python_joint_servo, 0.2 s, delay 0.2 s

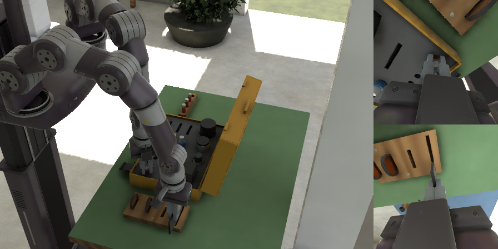R joints 4 55 34 68 -1 22 -91, 486 -224 86, 0 -1 -100, 100 -5 0, 5. L joints -41 64 17 95 -1 4 -21, 337 -48 62, 0 0 -100, -89 -46 0, 14. Torso joints 977. Base. Camera 773 -1083 1177, -21 74 -64, 96 28 0
right.servo_j([0.078, 0.966, 0.595, 1.190, -0.020, 0.387, -1.583])
right.gripper.move(0.005)
left.servo_j([-0.710, 1.111, 0.293, 1.655, -0.010, 0.077, -0.371])
left.gripper.move(0.014)
torso.move(0.977)
base.move(0.000, 0.000, 0.000)

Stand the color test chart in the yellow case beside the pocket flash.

right.gripper.move(0.000)
left.servo_j([-0.711, 1.111, 0.292, 1.654, -0.007, 0.079, -0.373])
left.gripper.move(0.029)
